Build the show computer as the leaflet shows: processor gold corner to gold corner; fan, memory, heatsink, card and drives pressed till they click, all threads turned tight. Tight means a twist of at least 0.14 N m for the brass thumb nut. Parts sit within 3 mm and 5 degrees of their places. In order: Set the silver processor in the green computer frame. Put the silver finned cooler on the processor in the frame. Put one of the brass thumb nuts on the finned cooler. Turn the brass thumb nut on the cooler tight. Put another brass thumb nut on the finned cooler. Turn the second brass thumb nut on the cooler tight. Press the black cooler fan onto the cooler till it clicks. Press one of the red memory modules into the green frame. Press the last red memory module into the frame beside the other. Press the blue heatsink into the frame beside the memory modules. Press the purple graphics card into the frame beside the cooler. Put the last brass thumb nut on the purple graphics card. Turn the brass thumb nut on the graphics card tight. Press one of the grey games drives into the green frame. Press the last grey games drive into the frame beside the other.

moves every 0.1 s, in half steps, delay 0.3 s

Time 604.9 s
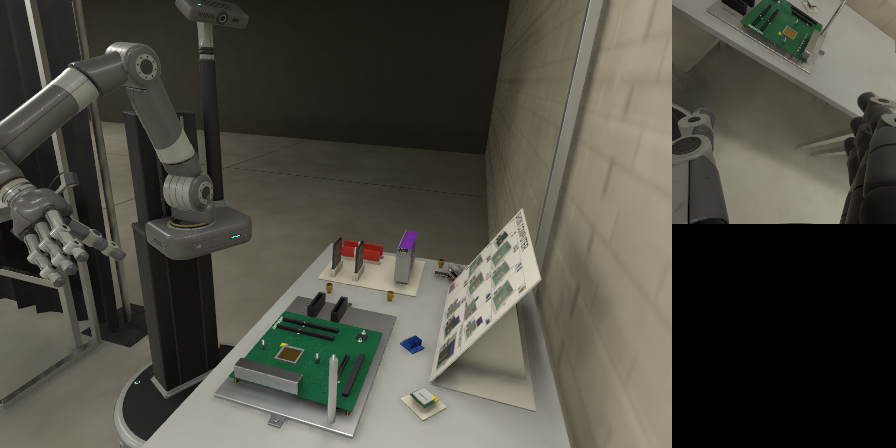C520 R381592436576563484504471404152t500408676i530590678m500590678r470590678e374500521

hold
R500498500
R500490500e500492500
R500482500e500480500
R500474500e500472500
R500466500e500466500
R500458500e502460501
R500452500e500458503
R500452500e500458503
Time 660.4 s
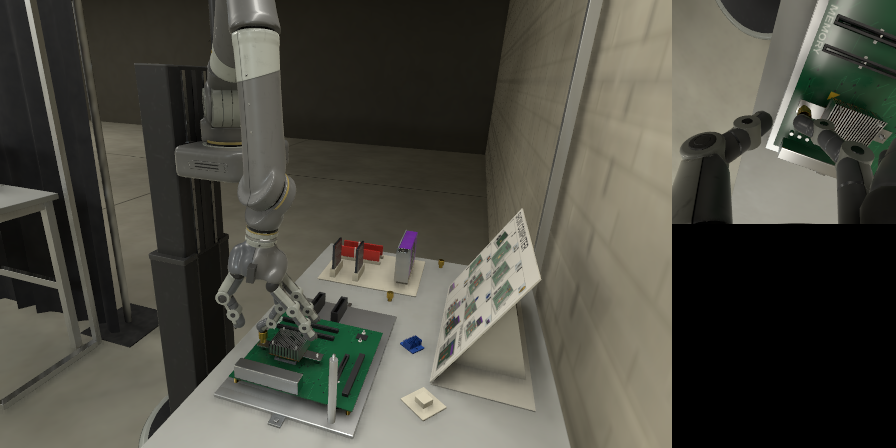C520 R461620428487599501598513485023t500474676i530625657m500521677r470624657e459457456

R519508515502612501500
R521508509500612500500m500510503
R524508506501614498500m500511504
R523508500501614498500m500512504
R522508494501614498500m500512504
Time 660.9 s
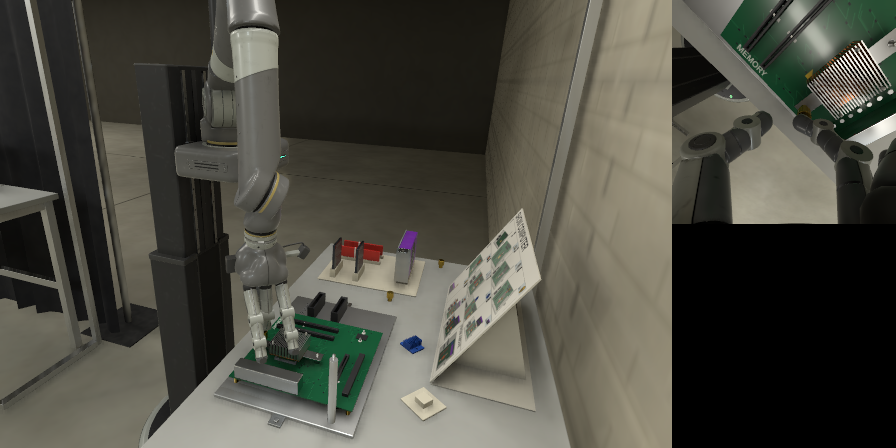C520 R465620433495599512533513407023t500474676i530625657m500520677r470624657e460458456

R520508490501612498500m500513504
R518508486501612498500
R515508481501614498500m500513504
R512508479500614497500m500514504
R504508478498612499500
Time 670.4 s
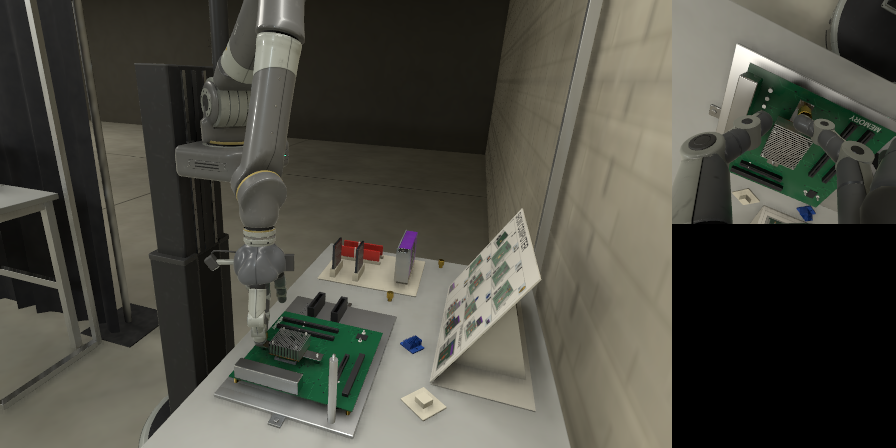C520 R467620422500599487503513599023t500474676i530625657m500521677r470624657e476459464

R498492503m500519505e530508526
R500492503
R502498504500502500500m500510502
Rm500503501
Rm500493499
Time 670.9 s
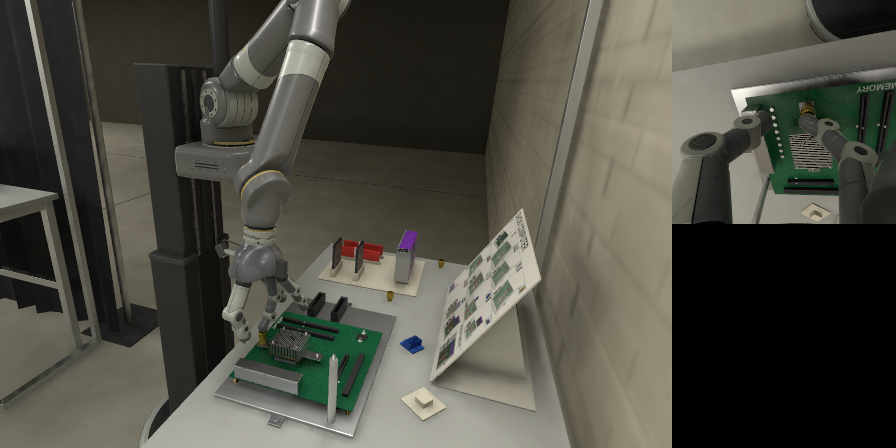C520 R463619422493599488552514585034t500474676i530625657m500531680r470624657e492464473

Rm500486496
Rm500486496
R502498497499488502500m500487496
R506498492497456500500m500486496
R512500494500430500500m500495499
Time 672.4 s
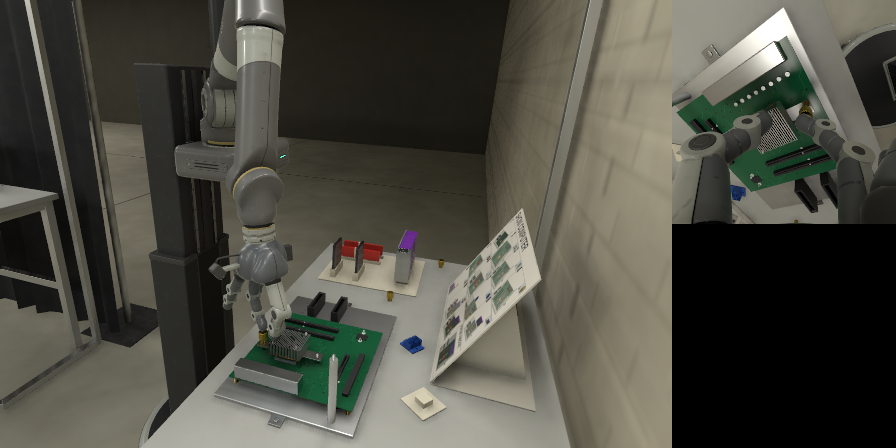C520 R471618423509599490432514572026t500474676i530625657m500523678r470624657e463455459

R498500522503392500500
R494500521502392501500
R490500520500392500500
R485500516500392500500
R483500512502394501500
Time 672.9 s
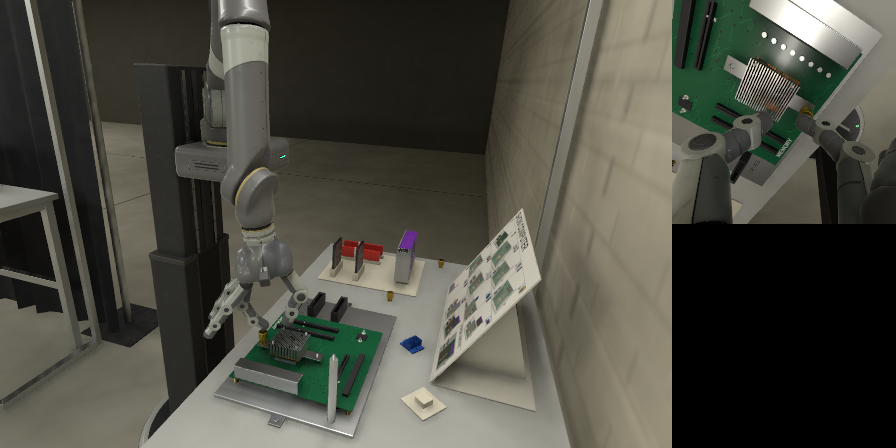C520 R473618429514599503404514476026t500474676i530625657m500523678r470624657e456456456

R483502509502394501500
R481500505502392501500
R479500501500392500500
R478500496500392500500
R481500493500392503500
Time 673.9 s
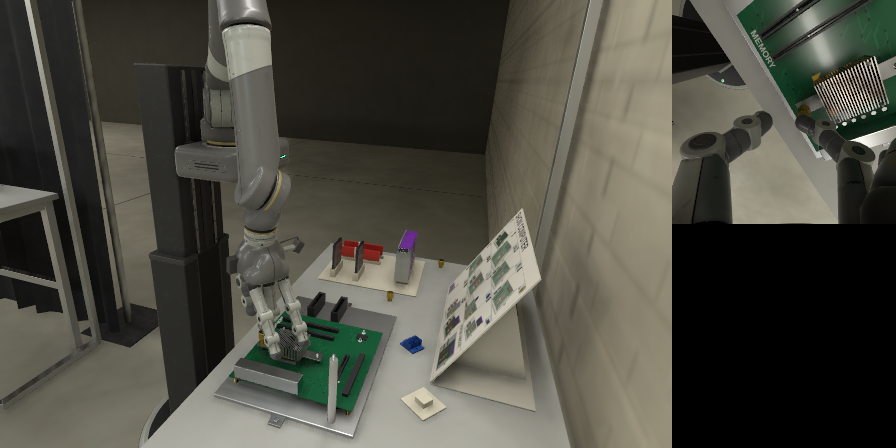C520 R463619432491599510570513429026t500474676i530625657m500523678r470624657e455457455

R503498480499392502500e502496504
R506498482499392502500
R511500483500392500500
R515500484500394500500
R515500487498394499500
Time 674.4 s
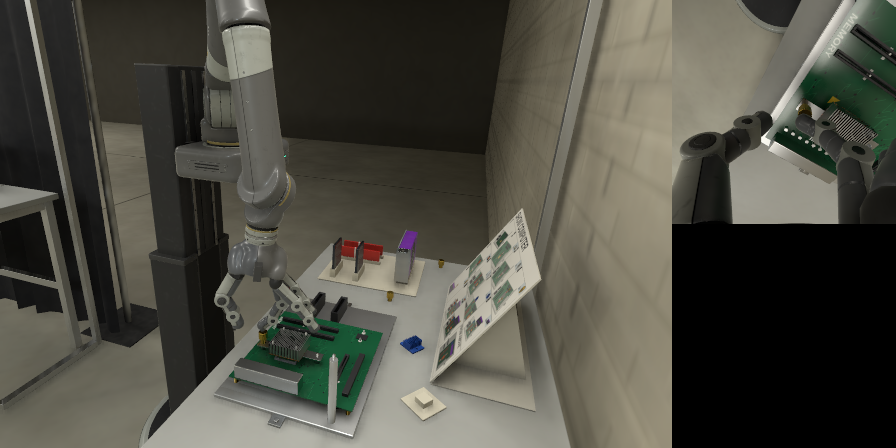C520 R461618426487599496596514526026t500474676i530625657m500523678r470624657e453456455

R517500491498392499500
R514506495500418500500
R507514498500462500500
R498516499498516499500
R489510501498572499500
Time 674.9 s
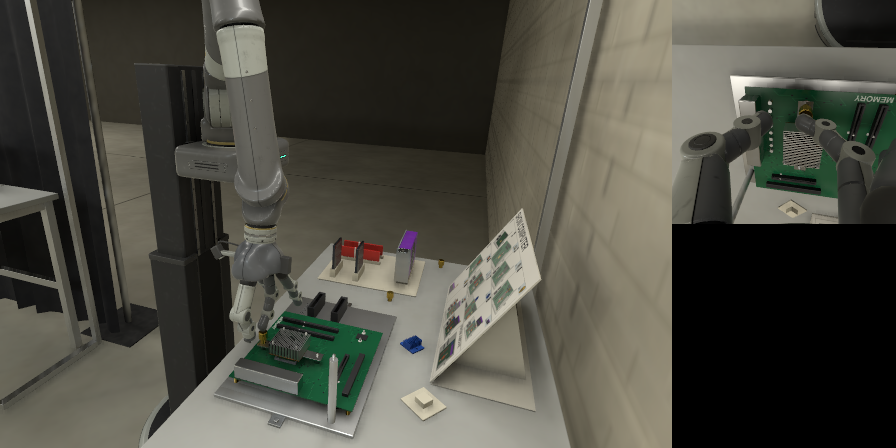C520 R465619422497599487525514596026t500474676i530625657m500523678r470624657e450456454

R483508502500604500500
R481508505499612502500
R480508513499614502500m500505503
R484508518500612500500m500506503
R490508520502612501500m500507504
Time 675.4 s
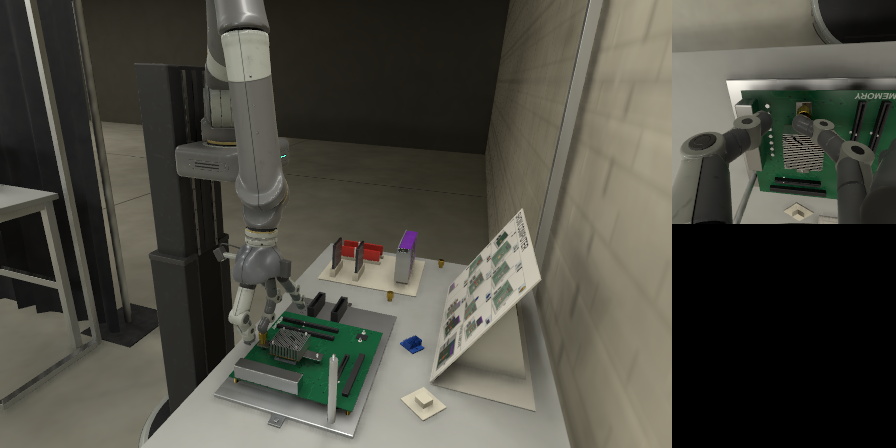C520 R464620423494599488550513586022t500474676i530625657m500520676r470624657e453457454

R493506522502612501500m500508504
R499508524502612501500m500509504
R504508524502612501500m500510504
R508508522502612501500m500511505
R513508520502612501500m500512505
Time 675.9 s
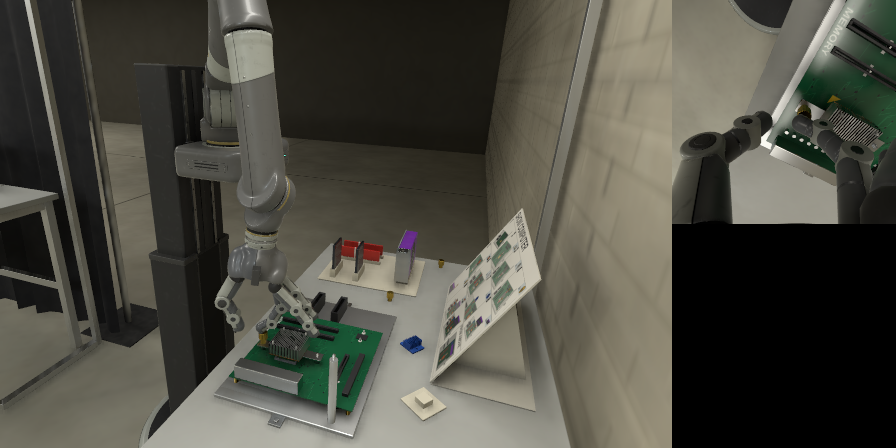C520 R461620427487599500599513499022t500474676i530625657m500520676r470624657e455458454

R517508518502612501500m500513505e495508491
R520508513503610500500m500514505e492508491
R522508507503610500500m500515505e498508493
R525510504501612498500m500516505
R524510498501612498500m500517505
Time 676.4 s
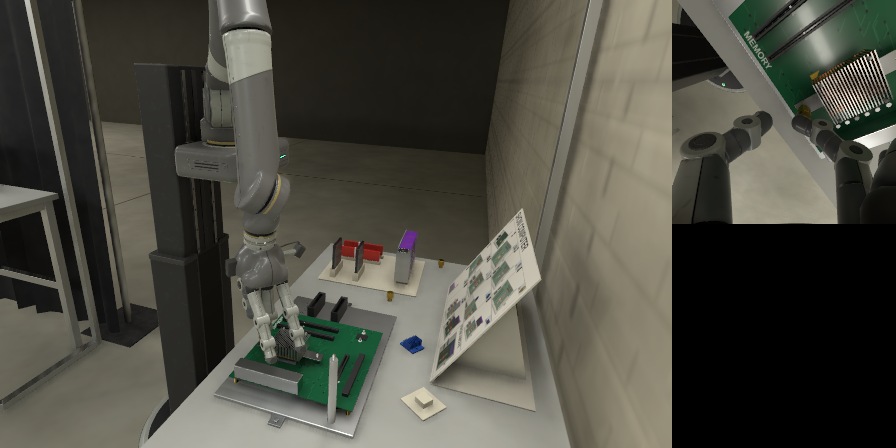C520 R464620432493599511548513413021t500474676i530625657m500519677r470624657e455458453

R522510494501610498500
R521510489501612498500m500518505
R519510485501612498500
R515510481501610498500m500519505
R510510477501610498500
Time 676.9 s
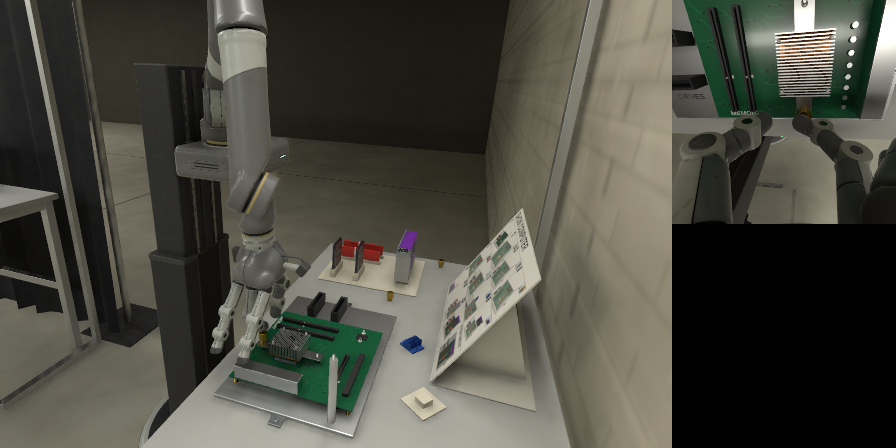C520 R469620433507599511449513415022t500474676i530625657m500520677r470624657e455458454

R504510475501612498500m500519505
R500510474500612497500
R493512477500612497500
R489512479501610498500m500519505
R486512482500610500500m500519506
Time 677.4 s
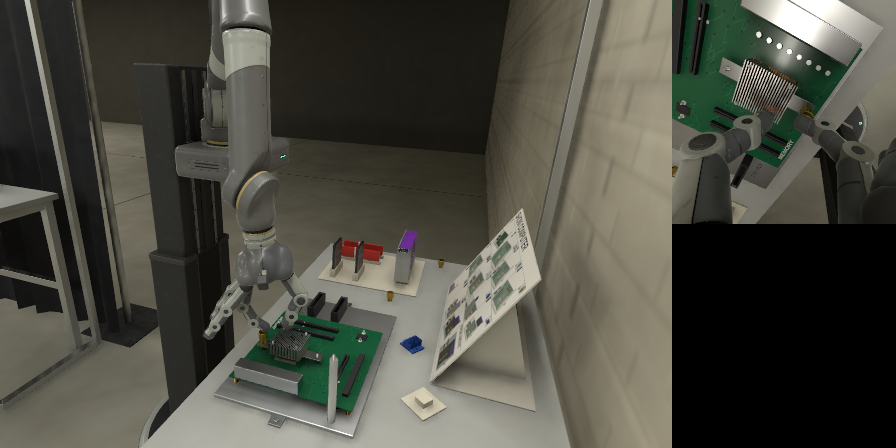C520 R473620428513599500401513502024t500474676i530625657m500522677r470624657e457457455

R483512487500608500500
R482512491500600500500m500520506
R483510492500588500500
R485510493500580500500m500523506
R485510496500576500500m500524506
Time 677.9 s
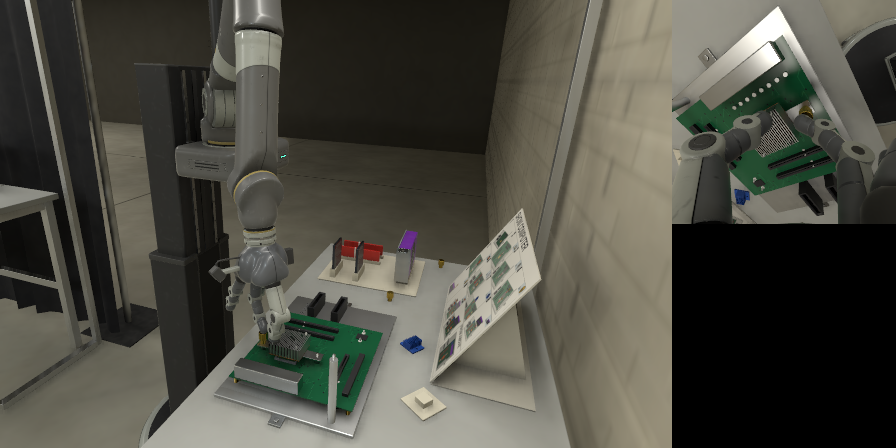C520 R470620423507599488452514586023t500474676i530625657m500521677r470624657e464457458

R486510499499576502500
R486512502499576502500m500524506
R489506504499558502500m500524506
R496496505499530502500
R502492504
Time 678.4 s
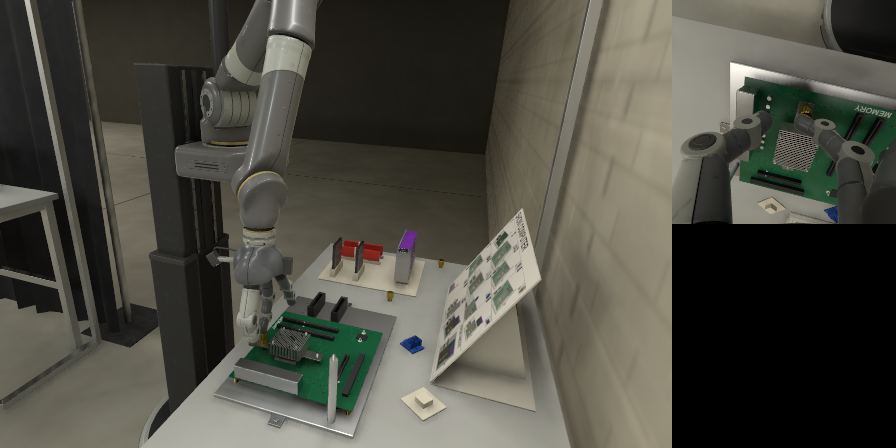C520 R465620422497599487525513596024t500474676i530625657m500522677r470624657e482461467

hold
Rm500509501
R502504501m500504500
Rm500501500
R507504501500482500500m500498499
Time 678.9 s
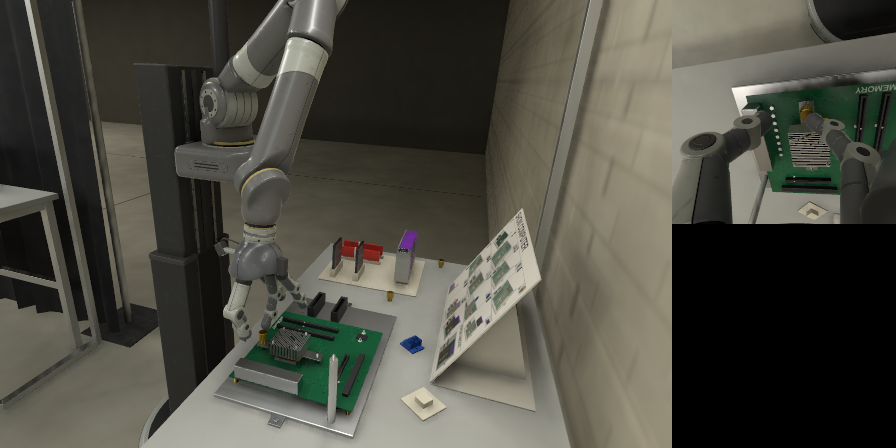C520 R464618422493599488549514586039t500474676i530625657m500537682r470624657e490463473

R511504499500448500500m500496499
R514502495500426500500m500495499e419470455
R514502495498418499500m500494499e407470451
R517500498498418499500m500493498e407476453
R519498502500410500500m500493498e405482457
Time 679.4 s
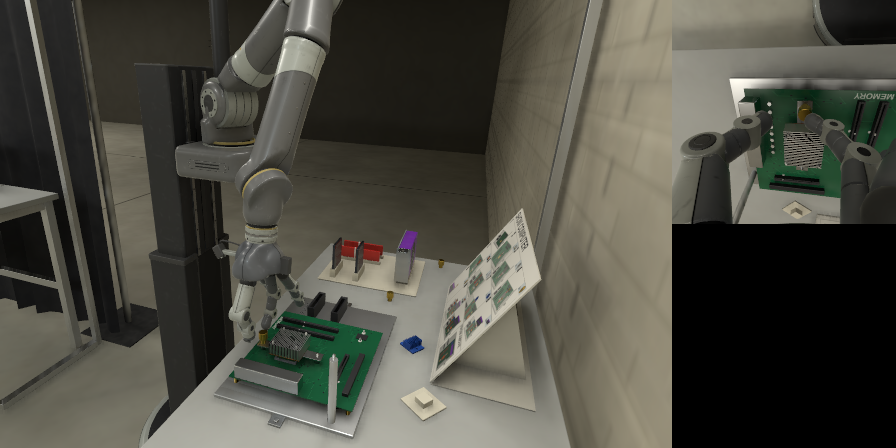C520 R465619422495599487532514594037t500474676i530625657m500534681r470624657e486461470

R519498505501402498500m500494498e413488463
R517498508500396497500e431494472
R515500514500394497500e449498478
R514500518501392498500e461502482
R508500519500392500500
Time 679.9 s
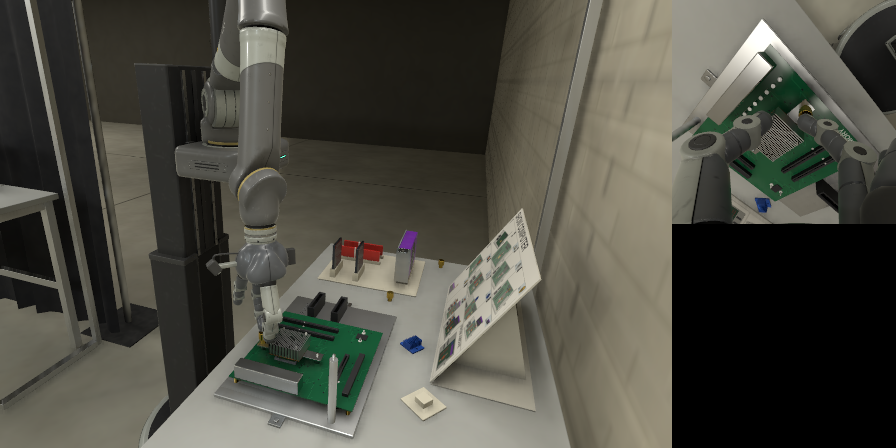C520 R470619423506599488451514586027t500474676i530625657m500525678r470624657e463456459

R503500520500392500500
R498500522503392500500
R496500522503394500500
R491502518500394500500
R486500515500394500500
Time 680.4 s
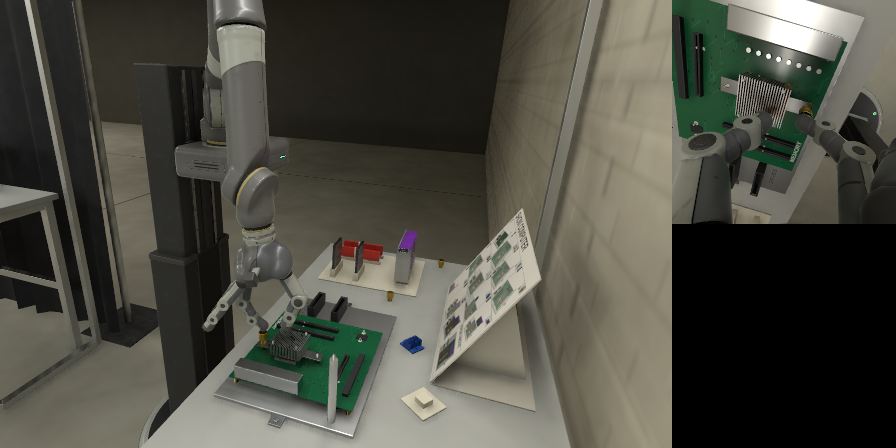C520 R473619427514599499401514500026t500474676i530625657m500523678r470624657e453456455

R485500513502394501500
R481500511502394501500
R481500505502392501500
R479500501500392500500
R481500498500394500500e495502496
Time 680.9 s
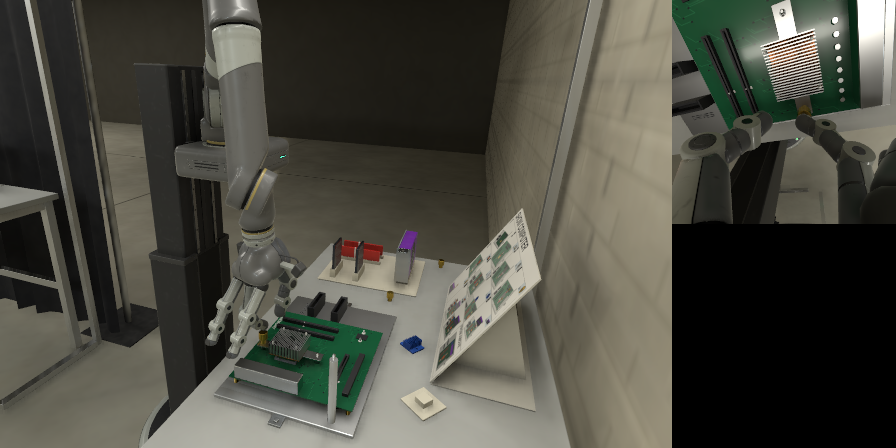C520 R470619432507599511450513415026t500474676i530625657m500523678r470624657e451457454

R481500495500394503500e497502498
R483500489500394503500e503502500
R485502486500394500500
R489500484500394500500
R491500483499394502500
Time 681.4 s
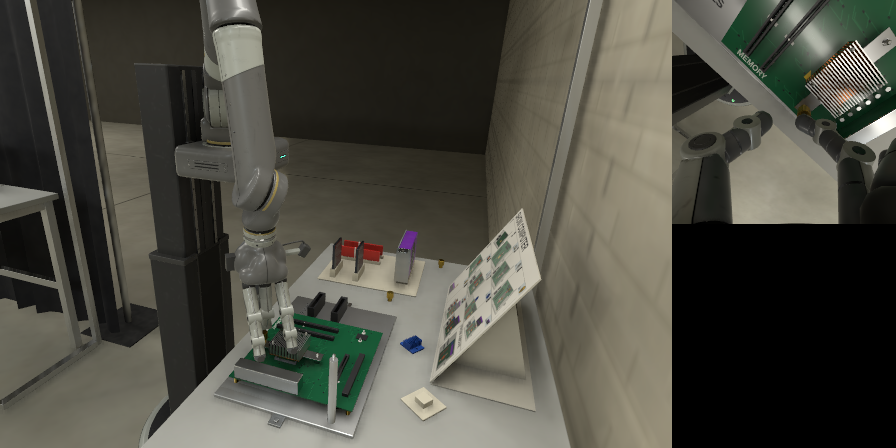C520 R464619433494599512549513414026t500474676i530625657m500523678r470624657e450457453

R496500479499392502500
R502500478499394502500
R506500479499394502500
R508500483500394500500
R512498484498394499500
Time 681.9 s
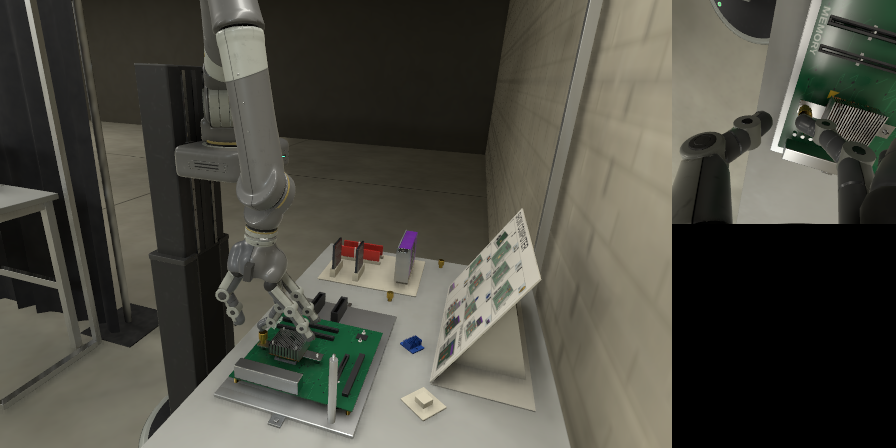C520 R461619428486599501599514499026t500474676i530625657m500523678r470624657e450457453

R514498485498394499500
R517500491500392500500
R518504493500410500500
R508512496498454499500
R498516499498506499500e524510496
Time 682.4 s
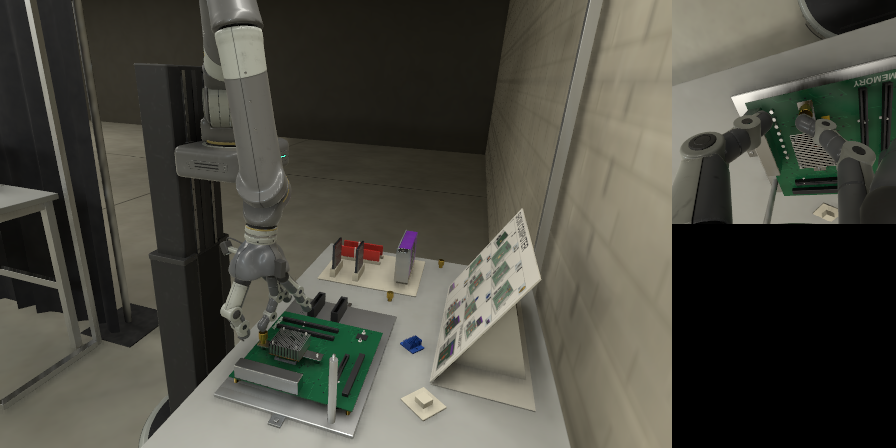C520 R464619423493599488551514585026t500474676i530625657m500523678r470624657e449456454

R490512503500560500500e520508497
R483508502500598500500m500503502e518508499
R479508507499610502500m500505503e514508498
R483508512499612502500e512508497
R485508516500612500500m500506504e511508496
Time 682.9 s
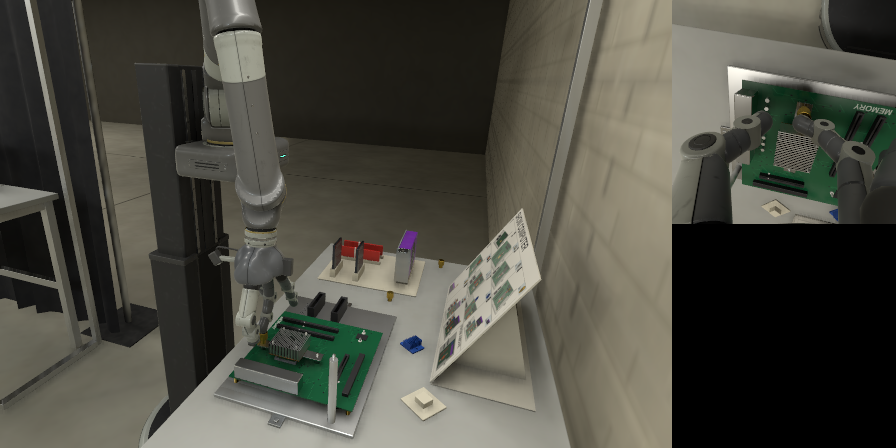C520 R465621423496599487531513594022t500474676i530625657m500520676r470624657e450457452

R488508519500612500500m500507504e509508495
R491508521502612501500m500509505
R497508523502610501500
R503508522502612501500m500510505
R508510522502612501500m500511505
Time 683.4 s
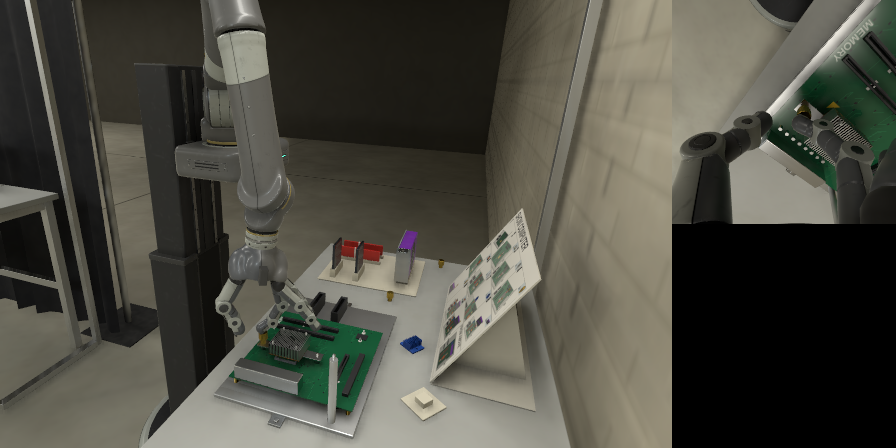C520 R462621426488599497597513521022t500474676i530625657m500519676r470624657e451458452

R513510520502610501500m500513505
R515510517502610501500m500514505
R519510515503610500500m500515505
R523510510503610500500m500516506
R524510506503610500500m500517506
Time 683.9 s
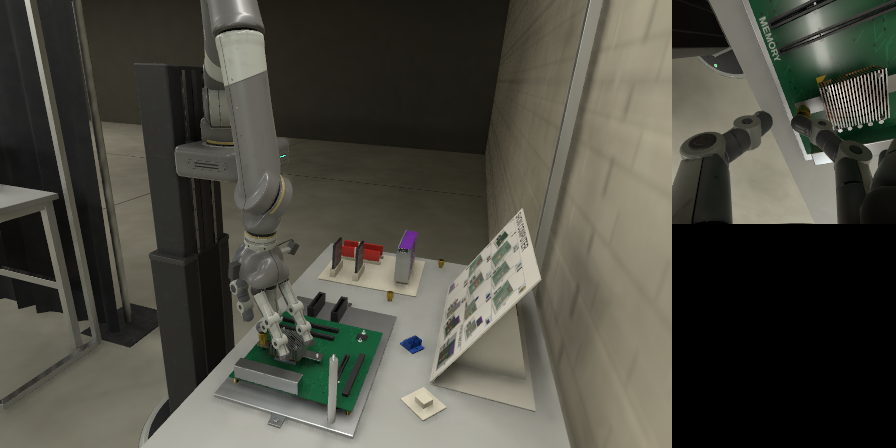C520 R463621431491599509567513427021t500474676i530625657m500518676r470624657e451459452

R524510501503610500500m500518506
R525510494501610498500m500519506
R523510490501610498500m500519506
R519512485501610498500m500520505
R515512481501610498500m500520505
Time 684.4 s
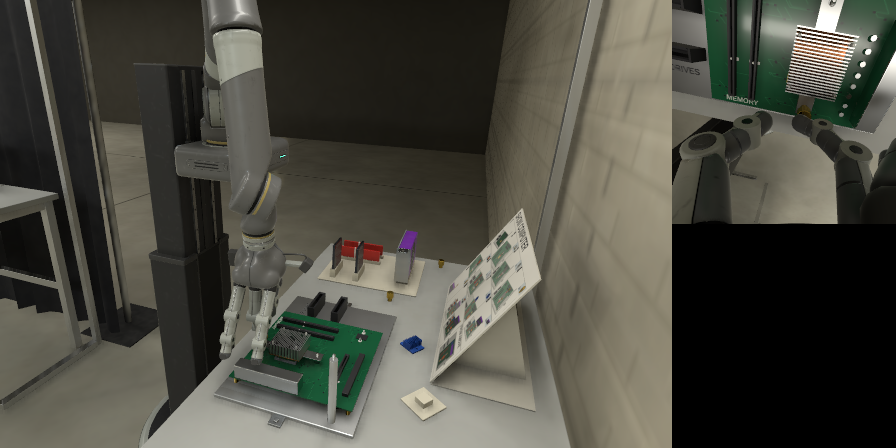C520 R468620433504599512470513405022t500474676i530625657m500519677r470624657e452458452

R512512479501610498500m500521505
R506512476500610497500
R498512476500610497500m500520505
R493514477500610497500m500520505
R489514479501610498500
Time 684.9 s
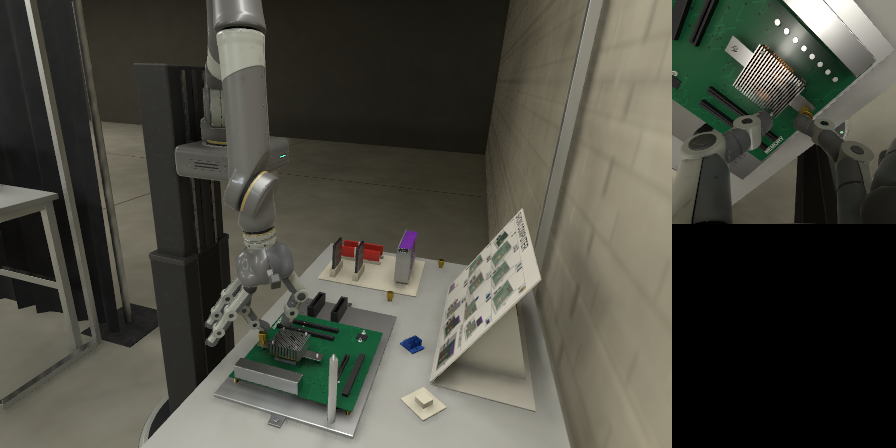C520 R473620429513599503403513478024t500474676i530625657m500522678r470624657e454457454

R486514482501610498500m500521505
R484514485500610500500
R482514491500606500500
R482512494500592500500m500522506
R485512496500580500500m500523506e557518518
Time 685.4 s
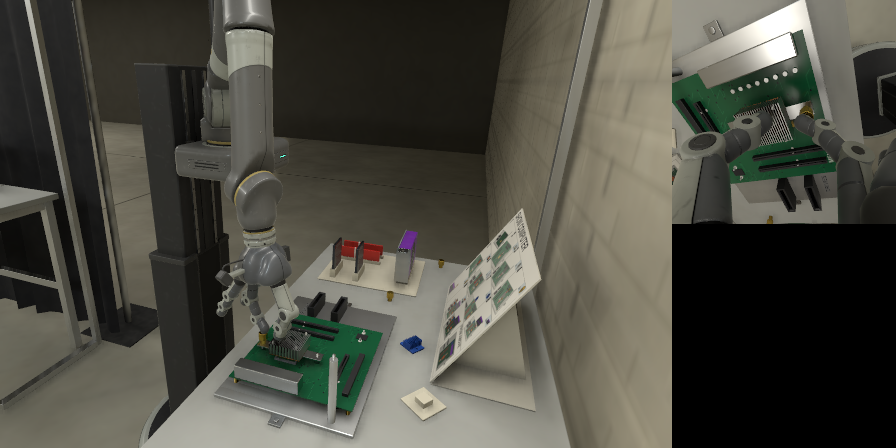C520 R471620423510599490432514572025t500474676i530625657m500522677r470624657e459457456

R485512496499578502500
R484512501499580502500m500525506
R485512503499578502500
R489506504499558502500
R494496505499528502500m500524506
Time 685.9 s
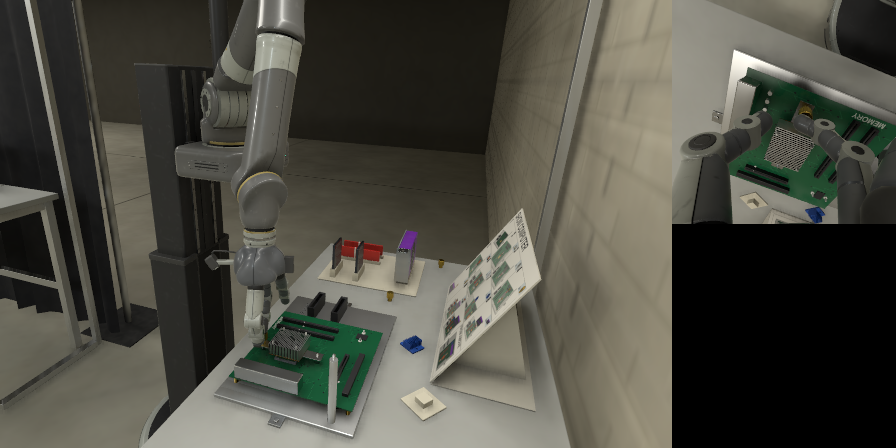C520 R466620422499599487510513599024t500474676i530625657m500521677r470624657e477459464

R498494506
R502498504
Rm500510502
Rm500506501
Rm500503500
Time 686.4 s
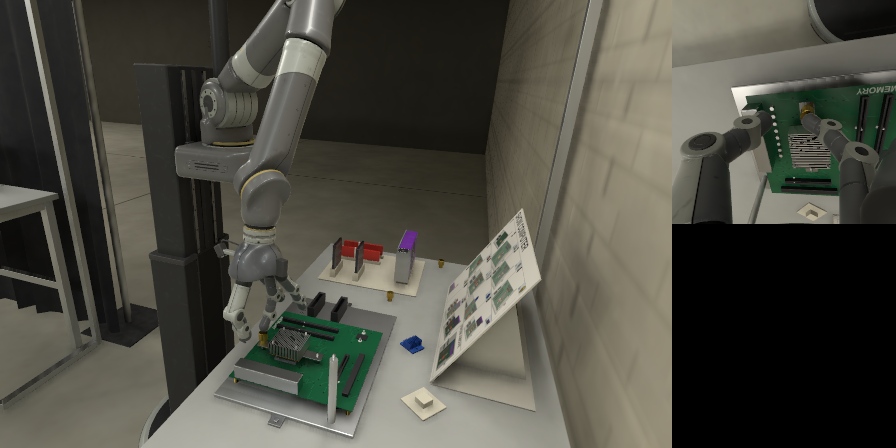C520 R463619422494599488549514586036t500474676i530625657m500534681r470624657e489463472

R507504501500480500500m500501500
R512504497500446500500m500498499e441476465
R516502495500424500500m500496499
R515502497498418499500m500495499
R517502501500414497500m500494498
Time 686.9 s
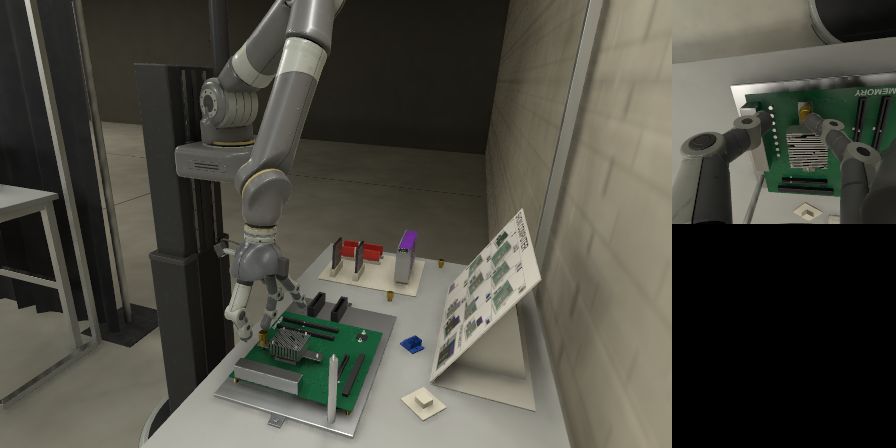C520 R464619422494599487542514590037t500474676i530625657m500535681r470624657e488462471

R517500501501410498500m500494498
R519498505501400498500m500494498
R521498512500390497500
R516498515500386497500
R509500517500386500500
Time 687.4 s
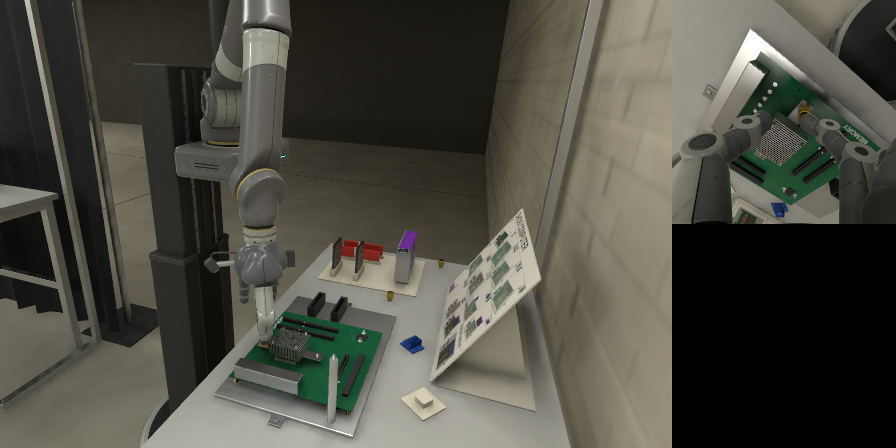C520 R468619422504599487465514593030t500474676i530625657m500528679r470624657e465456460

R507500521500386500500e468504486
R503500522501386498500
R496500522501388498500
R491502521502388501500
R488500519502386501500
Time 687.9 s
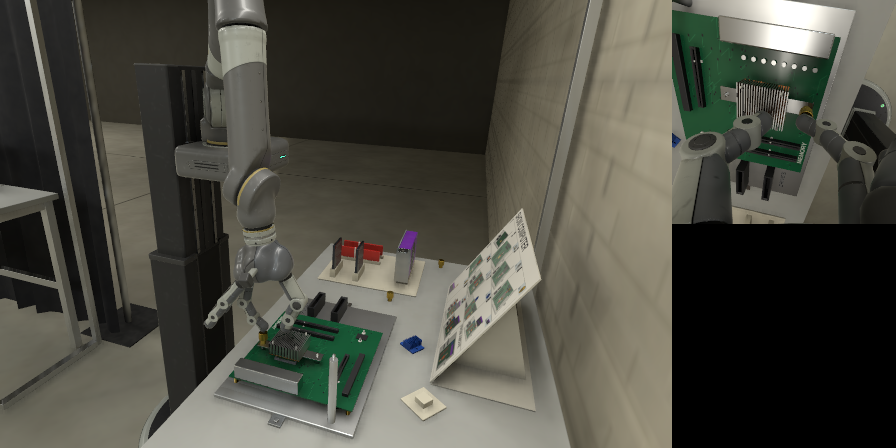C520 R473619427513599498402513511026t500474676i530625657m500524678r470624657e453456455

R485500516502386501500
R480500513500386500500
R481500505500398500500
R488502496496434502500
R494504488486462502500
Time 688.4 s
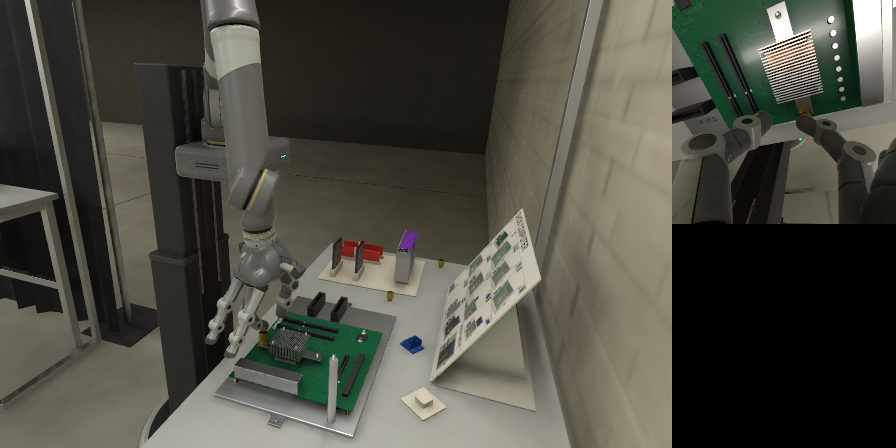C520 R470619432508599511446513417026t500474676i530625657m500524678r470624657e450457453

R496504482477464500500
R497502480476462499500
R501502483481478498500
R501504486488494499500
R501506493
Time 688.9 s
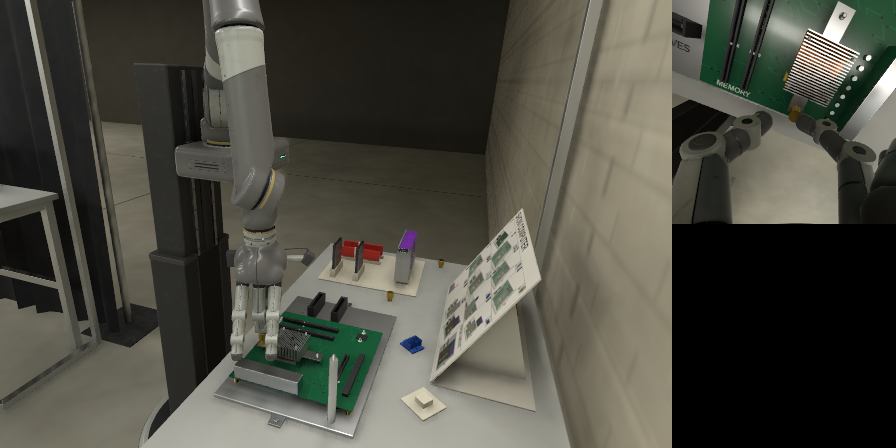C520 R467620430501600504507504400026t500474676i530625657m500524678r470624657e452456454

R501510498
R500516500
R500520500
R500520500
R500514500
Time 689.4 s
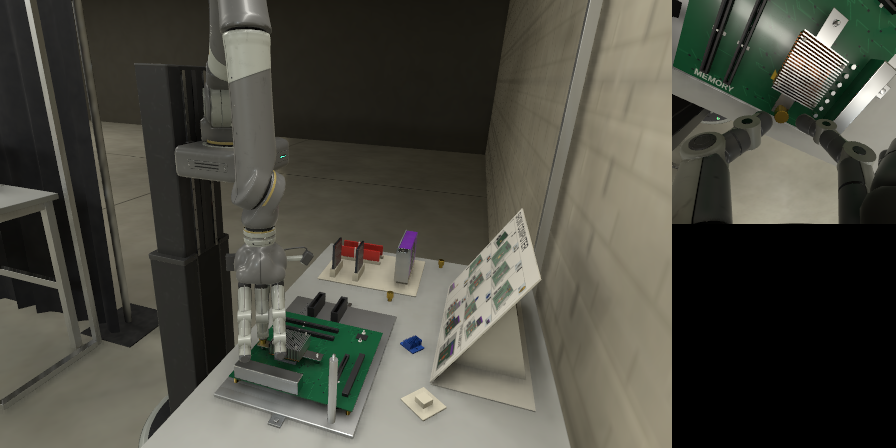C520 R467621427502600494517494402026t500474676i530625657m500524678r470624657e456457455

R499508502
R499506502
hold
hold
hold
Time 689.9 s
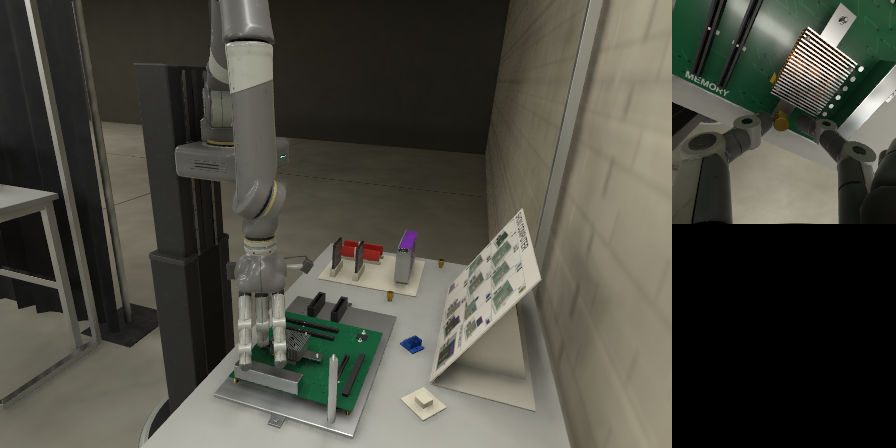C520 R467625427502600494517494402026t500474676i530625657m500524678r470624657e457460452

Rt500504500m500495500
hold
Rt500504500m500495500
Rt500499500m500495500
Rt500499500m500495500
Rm500495500
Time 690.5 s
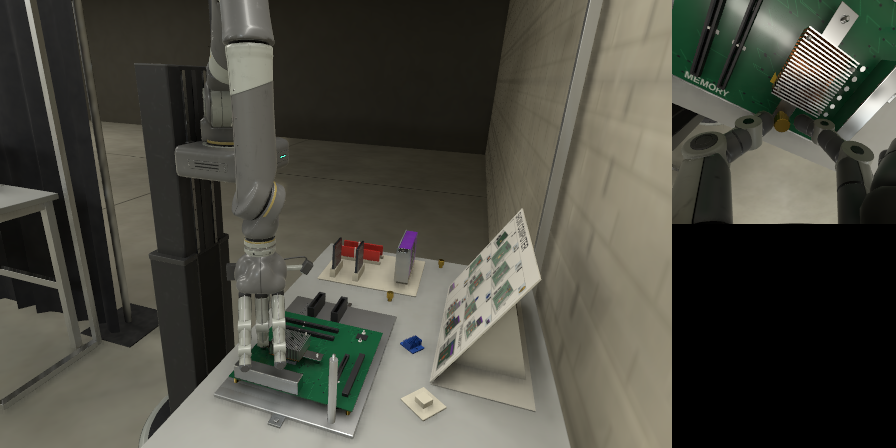C520 R467626427502600494517494402021t500477676i530625657m500521678r470624657e457461452

Rm500495500
Rt500502500m500497499
Rt500512496i500495504m500483492r500497503
Rt500521491i500493506m500470484r500494505
R499500502500508500500t500525489i500493506m500464479r500492506
R499496502499528502500i500492506m500465480r500492506
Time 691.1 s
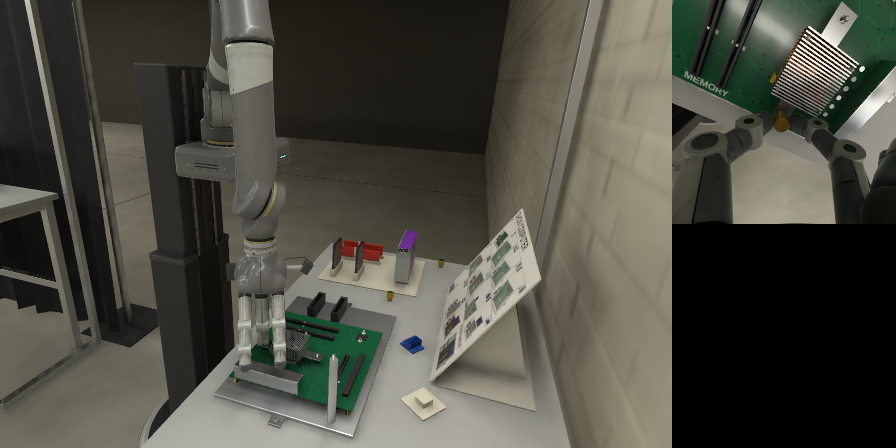C520 R467626427502600494517494402015t500477676i530625657m500515678r470624657e457461452

R499494502500548503500i500492506m500464480r500492506
R499494502502556501500i500492506r500492505
R499494502500556500500i500492505r500492505
R499494502500556500500i500492505m500464479r500492505
R500494503500556500500i500492505r500493504
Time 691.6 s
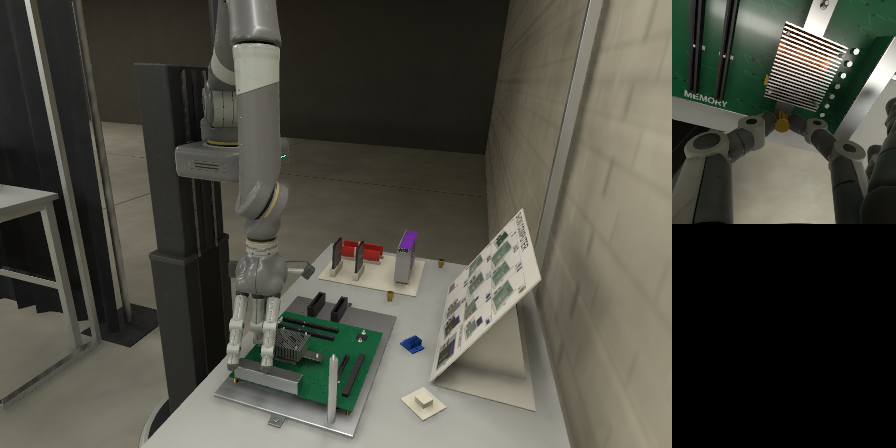C520 R467626427499600494491494401011t500480675i530613666m500514677r470613666e461461453

R499494502500556500500i500492504r500493504
R502494501500550500500r500493504
R502494501500530500500
Ri500496502r500494503
hold
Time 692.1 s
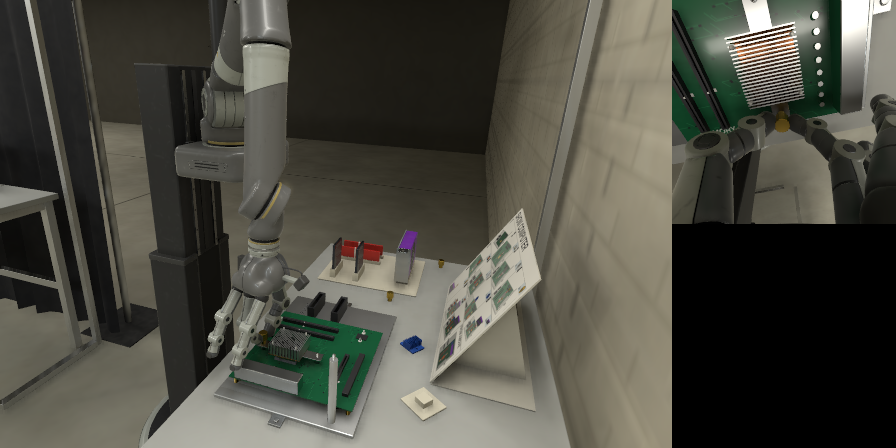C520 R467626427496600496442494419011t500480675i530600674m500513677r470602672e466461455

hold
R500500500
hold
hold
hold
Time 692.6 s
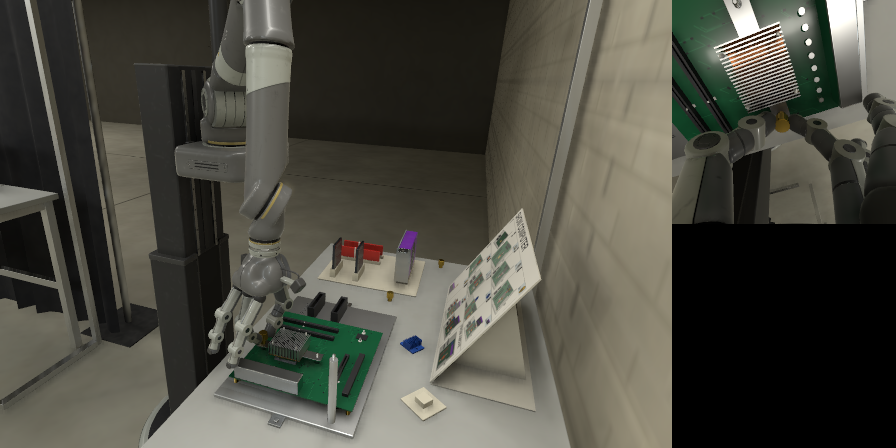C520 R467626427496600496436494424011t500480675i530595676m500514677r470595676e467461456

R500496503500498500500t500518493m500472486
R500494503500496500500t500506498m500490496
R500494503500496500500t500499500m500501500
R499496502500494500500t500498500m500502500
R500496500500486500500t500497499m500502499
R500498500500476500500t500497500m500502499
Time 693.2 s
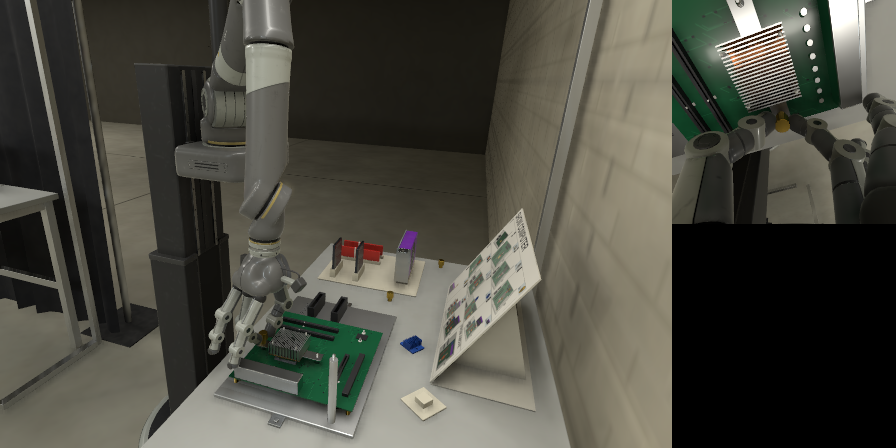C520 R467626427496600496438494422012t500479675i530595676m500514678r470595676e467461456

R500500500500448500500t500497500
R500500500500418500500t500500501
R500500500500406500500t500501500i500504498m500502500r500504498
R500500500500412500500t500501500i500516491m500504500r500515492
R500500500500448500500i500519489r500517491
